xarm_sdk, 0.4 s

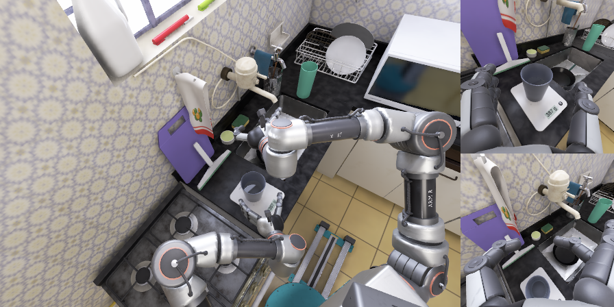R 659 -138 464, 88 -22 -42, -24 -97 0, 50, tips 0 -35 130, 23 103 129, 0 33 132, -23 102 129. L 491 -61 225, 90 -31 -31, -32 -95 0, 126, tips 0 76 145, 23 -74 146, 0 -74 147, -23 -74 146. Base. Camera 251 137 1070, 49 -22 -84, -53 -84 -9
right.set_servo_cartesian([659.2, -138.0, 464.3, 179.5, -65.2, -13.3])
right.set_gripper_position(337)
right.move_thumb(0.0, -34.7, 130.2)
right.move_index(23.0, 102.6, 128.9)
right.move_middle(0.0, 33.0, 132.1)
right.move_ring(-23.0, 102.0, 129.4)
left.set_servo_cartesian([490.8, -61.5, 225.3, 179.6, -72.1, -18.5])
left.set_gripper_position(850)
left.move_thumb(0.0, 76.2, 145.1)
left.move_index(23.0, -74.3, 146.2)
left.move_middle(0.0, -74.1, 146.5)
left.move_ring(-23.0, -73.9, 146.4)
base.move(0.0, 0.0, 0.0)

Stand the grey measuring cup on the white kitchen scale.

finish()
